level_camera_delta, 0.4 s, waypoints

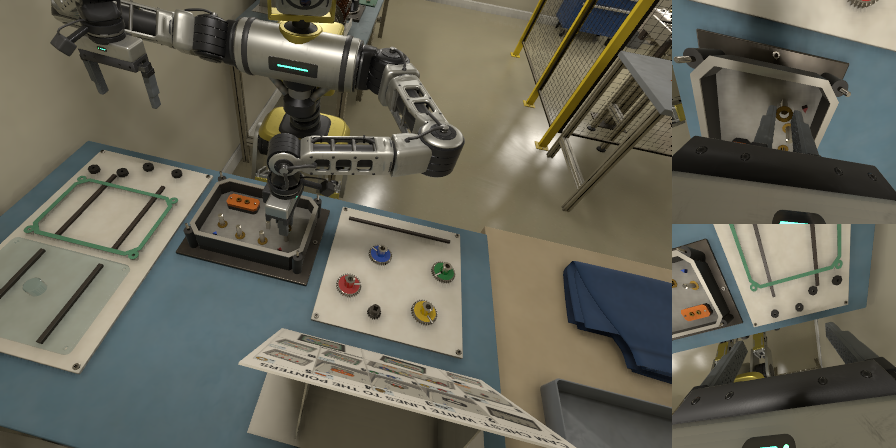R -404 434 672, -5 100 1, -97 -5 22, 110. L -51 614 482, 0 100 0, -25 0 -97, 22. Base. Camera 692, 8 77 63, 99 -11 0

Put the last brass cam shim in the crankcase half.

R500500500500499499500 L499505499500500500499 B499500500
